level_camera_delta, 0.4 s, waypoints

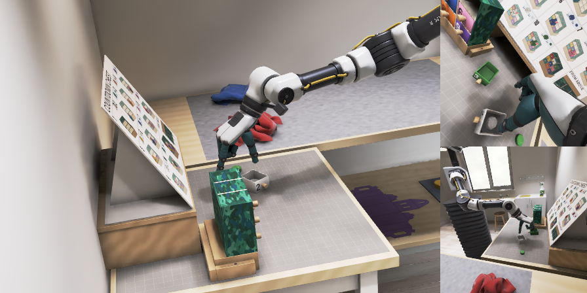R -37 689 1470, -5 100 9, -90 -1 -44, 64, tips 15 -8 124, 15 99 126, 7 44 74, -10 40 66, -21 39 60. Base. Camera 772, -5 40 92, 99 11 0

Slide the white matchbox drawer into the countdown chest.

R523502501519490510491t500507500i500499500m499500500r500499500l500500500
